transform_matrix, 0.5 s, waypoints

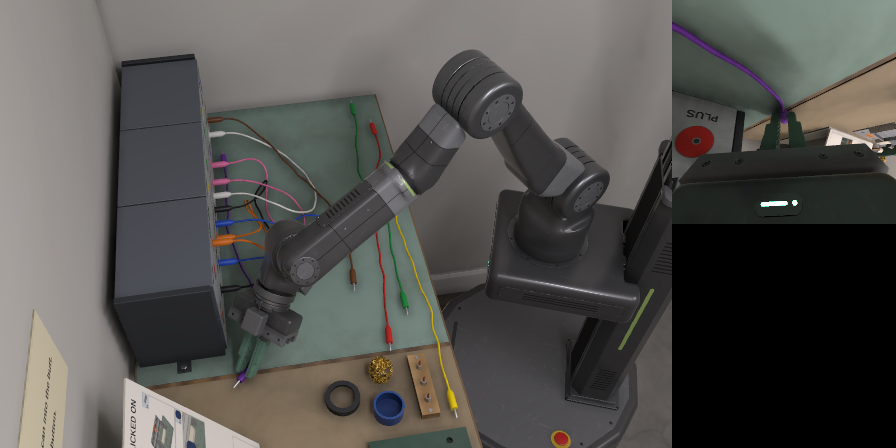R 557 499 18, 22 61 -76, -94 34 0, 11. Base. Camera 263 1071 1130, 15 -63 -77, -97 -22 -1
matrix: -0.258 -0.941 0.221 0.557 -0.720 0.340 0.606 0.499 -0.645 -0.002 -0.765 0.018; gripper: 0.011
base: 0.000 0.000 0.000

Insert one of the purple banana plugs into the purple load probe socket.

matrix: -0.235 -0.952 0.199 0.499 -0.730 0.308 0.610 0.526 -0.642 -0.002 -0.767 0.133; gripper: 0.000
